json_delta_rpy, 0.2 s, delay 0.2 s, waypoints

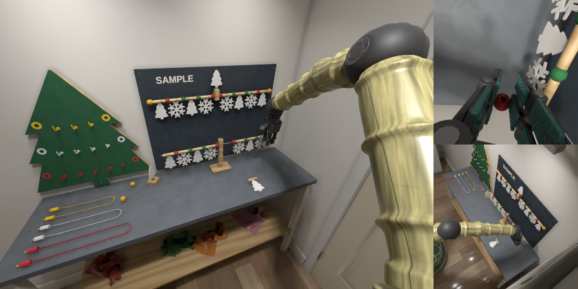R 956 -396 187, 26 -9 -96, 95 20 24, 22. Base. Head -6 30. Camera 140 -10 652, 86 -9 -50, -10 -99 0

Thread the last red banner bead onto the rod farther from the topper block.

{"arm": {"position": {"x": 70.5, "y": -50.4, "z": 15.7}, "rotation": {"roll": -18.1, "pitch": -9.5, "yaw": -2.7}, "grip": 0.18}, "head": {"pan": -0.1, "tilt": 0.0}}
